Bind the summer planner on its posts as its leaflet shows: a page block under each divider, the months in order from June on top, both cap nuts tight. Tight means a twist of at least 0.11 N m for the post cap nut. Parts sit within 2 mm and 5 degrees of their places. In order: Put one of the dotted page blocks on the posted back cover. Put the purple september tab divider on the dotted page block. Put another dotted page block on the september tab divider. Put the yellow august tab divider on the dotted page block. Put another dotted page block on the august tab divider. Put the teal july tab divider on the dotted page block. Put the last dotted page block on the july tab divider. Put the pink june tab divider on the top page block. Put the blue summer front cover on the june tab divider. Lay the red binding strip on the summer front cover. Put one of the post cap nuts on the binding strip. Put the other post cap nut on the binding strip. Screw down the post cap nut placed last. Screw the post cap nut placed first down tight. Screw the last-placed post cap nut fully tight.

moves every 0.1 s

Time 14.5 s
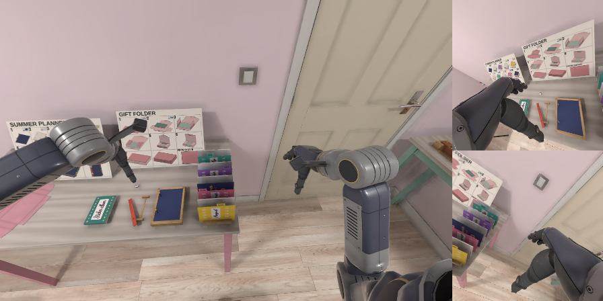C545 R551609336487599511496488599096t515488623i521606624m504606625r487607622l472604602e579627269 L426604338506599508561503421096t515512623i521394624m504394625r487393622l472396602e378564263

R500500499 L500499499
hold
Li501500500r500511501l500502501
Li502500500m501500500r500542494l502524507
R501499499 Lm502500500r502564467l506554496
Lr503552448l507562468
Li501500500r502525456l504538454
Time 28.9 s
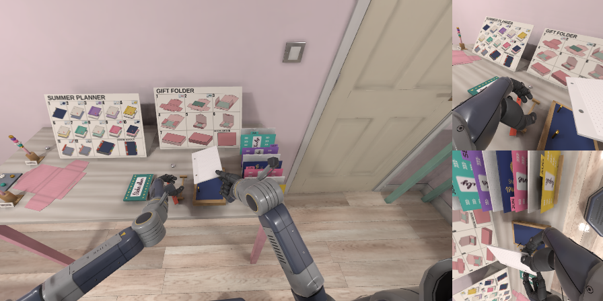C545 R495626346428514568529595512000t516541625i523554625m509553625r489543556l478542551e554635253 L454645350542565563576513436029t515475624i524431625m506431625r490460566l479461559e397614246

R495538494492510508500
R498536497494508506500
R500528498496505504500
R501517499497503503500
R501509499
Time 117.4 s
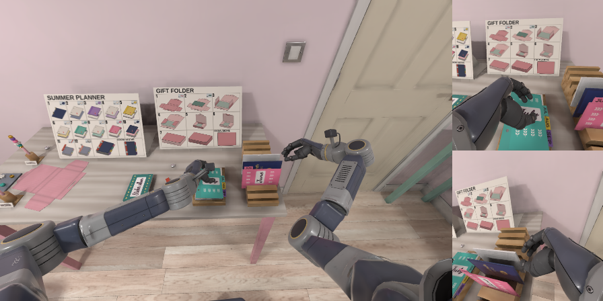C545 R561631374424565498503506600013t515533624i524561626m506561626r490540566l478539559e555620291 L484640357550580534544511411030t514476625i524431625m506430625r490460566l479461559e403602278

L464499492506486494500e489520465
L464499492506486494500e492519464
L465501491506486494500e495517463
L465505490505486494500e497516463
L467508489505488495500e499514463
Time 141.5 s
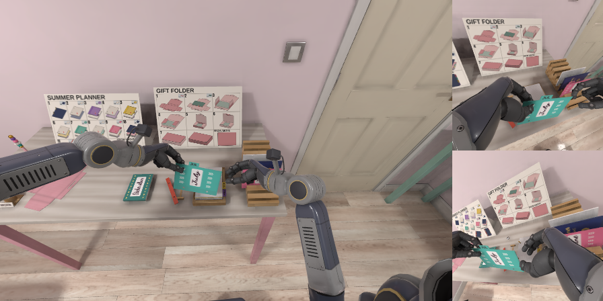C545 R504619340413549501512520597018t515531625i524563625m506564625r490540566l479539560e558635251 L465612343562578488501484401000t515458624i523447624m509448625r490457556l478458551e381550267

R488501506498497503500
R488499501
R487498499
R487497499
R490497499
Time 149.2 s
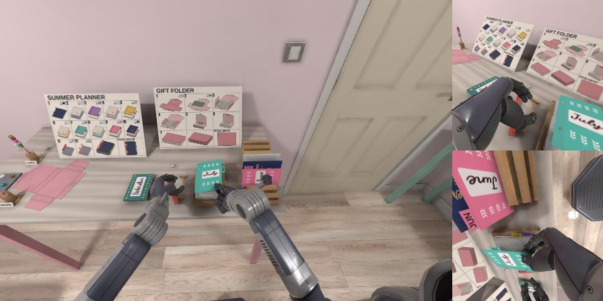C545 R494643346437521575522597492000t515543624i523553625m507553625r490543556l478542551e556635250 L455645351543564564576513436030t515476624i524431625m507430625r490460566l479461560e416628233

R500506499502501501500
hold
R500501499
hold
hold
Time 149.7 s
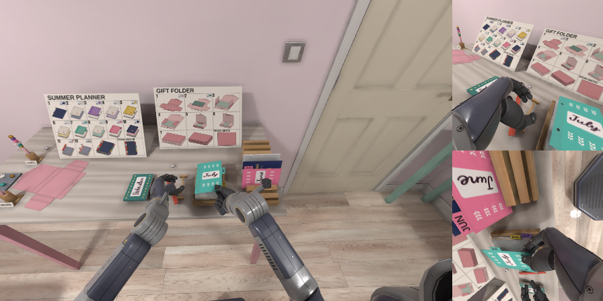C545 R494645346437519575521597493000t515543624i523553625m507553625r490543556l478542551e556635248 L455645351543564564576513436030t515476624i524431625m507430625r490460566l479461560e416628233

hold
R501499499
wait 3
R500501499501500501500
R500502499
R501503499500500499500
R501504499500500498500
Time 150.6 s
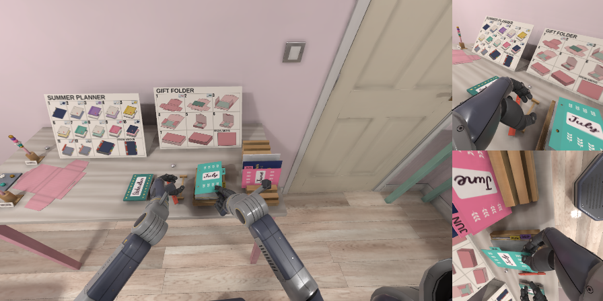C545 R494646346437519575522597494000t515543624i523553625m507553625r490543556l478542551e556635247 L455645351543564564576513436030t515476624i524431625m507430625r490460566l479461560e416628233

R499502500499500495500
R498499500497500492500
R498497500497500492500
R498497499498500493500e493499512
R499498499499500495500t504530485i497485493m498484491
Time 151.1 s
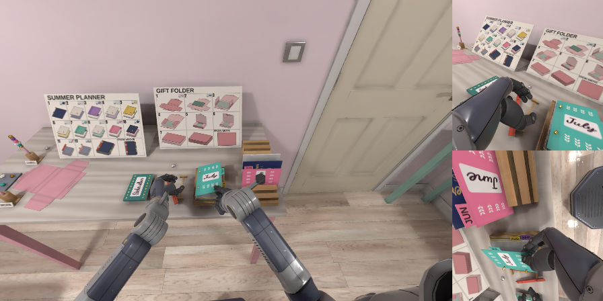C545 R493646346440530574534593490000t515543624i523553625m507553625r490543556l478542551e554635253 L455645351543564564576513436030t515476624i524431625m507430625r490460566l479461560e416628232

R499499499499500497500
hold
hold
R501499499
hold
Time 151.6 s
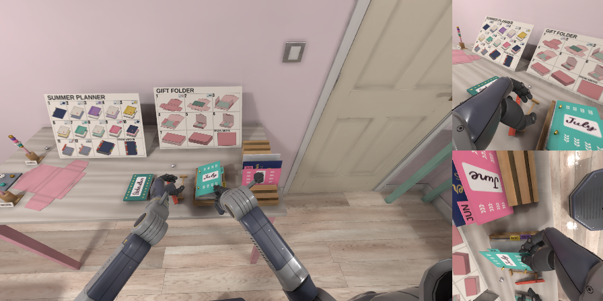C545 R493646346441531574536593489000t515542624i528551624m506553625r490543556l478542551e554635255 L455645351543564564576513436030t515476624i524431625m507430625r490460566l479461560e416628233

hold
R501498500495502495500t503524489i493490495m499488493e487498510
R500497500489503490500t501508497i497497499m500496498e476496521
R499498499487504489500t500499500i501500500m500501500
R500501497487504489500t500498500i502501500m501502500e477492523
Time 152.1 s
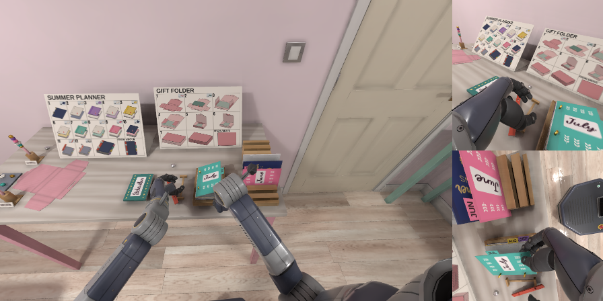C545 R493646346450550571547584474000t515540625i528552625m506555626r490543556l478542551e546633262 L455645351543564564576513436030t515476624i524431625m507430625r490460566l479461560e416628232

R502503496488503489500t500497500i502503500m500503500
R504504493490503490500t500497500i502505500m500504500e483494513
R508502490493502493500t500493499i499509500m500506500r500498504l501498502e489498503
R511498486496500496500i497506500m500504500r500499503l500499503e497501496
R514486488501495497500t500496500i496503500r500498507l501498506
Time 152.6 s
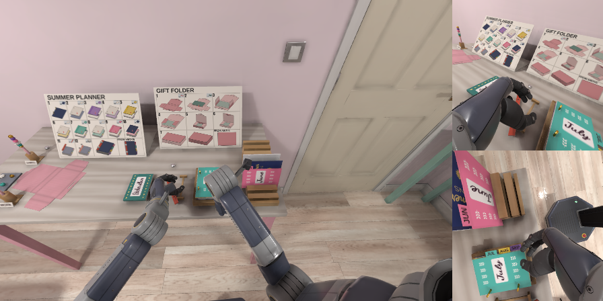C545 R497647341460566564558572462013t515533624i527561625m506561626r490542559l478541553e539631266 L455645351543564564576513436030t515476624i524431625m507430625r490460566l479461560e416628232

R514473492505489496500t500499500i497500500r500500504l500499503
R514466494507486496500i498500500r500499503l501498503
R514466495508485496500r500500502l501499503
R515469496508485496500i499500500r500500502
R516472497508485496500r500500502l500500502
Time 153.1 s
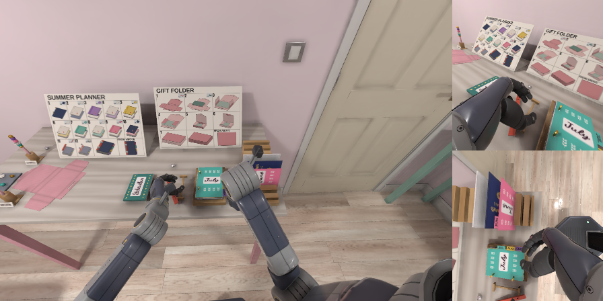C545 R504629338447561560570571489013t515533624i524561625m506561626r490541564l479539559e542632265 L455645351543564564576513436030t515476624i524431625m507430625r490460566l479461560e416628233

R519476500509485496500r500500502
R521480503508485496500
R523484506508485496500
R525488508508485496500
R527492509508485496500
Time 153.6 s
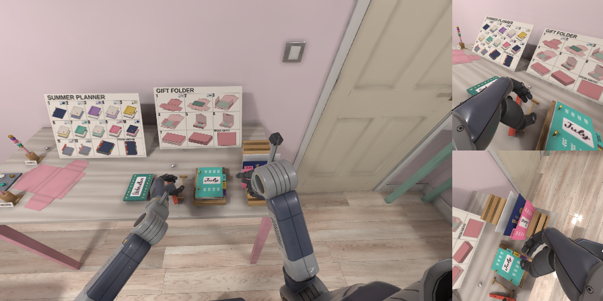C545 R516620341435556551573565521013t515533624i524561625m506561626r490541566l479539559e547633263 L455645351543564564576513436030t515476624i524431625m507430625r490460566l479461560e416628233

R528495510509485496500
R529497512509485496500
R530498513508485495500
R530500514508485495500
R530500514508485496500
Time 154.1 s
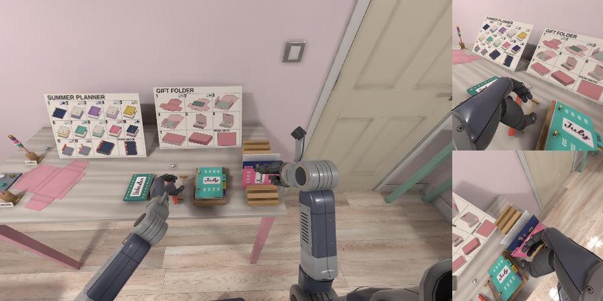C545 R532619348426555539567553551013t515533624i524561625m506561626r490541566l479539559e551634260 L455645351543564564576513436030t515476624i524431625m507430625r490460566l479461560e416628233

R530499513508485496500
R530499513508485496500
R530500514508485496500e510497510
R530499514509486496500e512496513
R529499514509486496500
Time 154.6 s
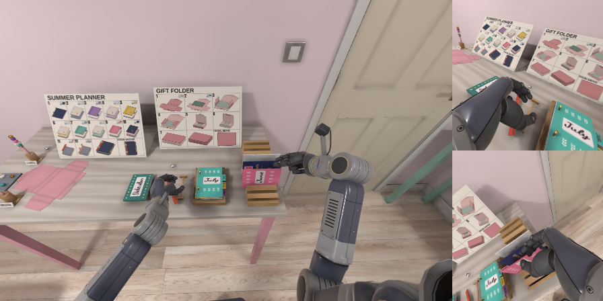C545 R548619356421555526552539576013t515533624i524561625m506561626r490541566l479539559e556633265 L454645351543564564576513436030t515476624i524431625m507430625r490460566l479461560e416628232

R529500514508485495500
R527501514508485495500
R525502514508485496500
R521504515508485496500
R517506516508485496500
